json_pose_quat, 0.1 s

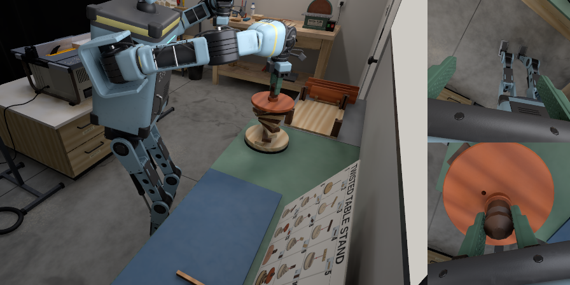R 549 -22 252, 1 0 -100, 37 -93 0, 33. L 305 238 351, 1 0 -100, 0 -100 0, 110. Base. Camera 422 -1058 687, -9 82 -57, 99 13 3
{"right": {"position": [0.549, -0.022, 0.252], "rotation": [0.002, 0.982, 0.189, 0.002], "gripper": 0.033}, "left": {"position": [0.305, 0.238, 0.351], "rotation": [0.001, -1.000, 0.000, -0.004], "gripper": 0.110}, "base": [0.000, 0.000, 0.000]}

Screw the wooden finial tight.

{"right": {"rotation": [0.003, 0.999, -0.045, 0.002], "gripper": 0.000}, "left": {"position": [0.305, 0.237, 0.351]}}
